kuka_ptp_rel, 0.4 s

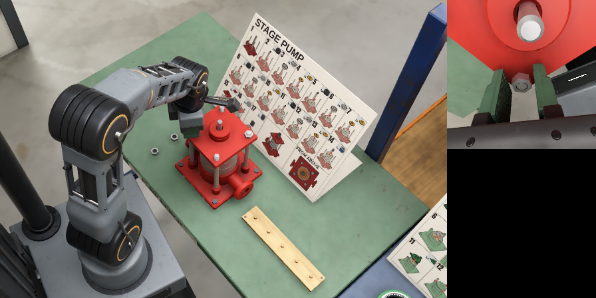R joints -33 3 127 0 50 -127, 341 185 197, 1 0 -100, -34 -94 -1, 28. Torso joints 498. Base. Camera 45 -479 1254, 27 46 -85, 88 -48 2

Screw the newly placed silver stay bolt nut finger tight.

PTP_REL {A1 -0.11, A2 0.07, A3 -0.07, A4 -0.08, A5 0.05, A6 -2.54}
GRIP(0.1)
